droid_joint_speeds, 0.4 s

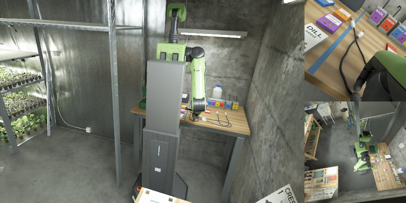R joints -40 11 110 -33 12, 238 -212 885, 1 -1 -100, 100 -5 1, 0, tips 17 36 106, 19 55 107, 7 44 67, -10 41 60. Torso joints 936. Base. Camera -1248 -240 1688, 88 25 -40, 29 -96 4

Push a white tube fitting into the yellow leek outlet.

[-0.04, 0.03, 0.17, -0.12, 0.02, 0.88, 0.000, -0.007, 0.001, -0.001, 0.009, 0.000, 0.000, 0.000, 0.007, 0.000, -0.003, 0.011, 0.000, 0.000, 0.000, 0.000]
